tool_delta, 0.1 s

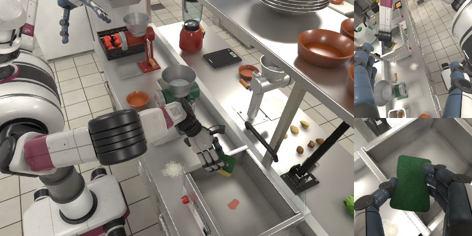R 147 754 510, 61 76 -24, -21 -13 -97, 46, tips 0 -34 146, 23 23 146, 0 30 147, -23 29 147. L -292 405 767, 39 57 -72, -89 43 -14, 126, tips 0 76 145, 23 -74 147, 0 -74 147, -23 -74 147. Camera 1020, 0 73 68, 100 0 0

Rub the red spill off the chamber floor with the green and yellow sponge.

R501534542491498511485t500504500i500499500m500497500r500496500 L500500500
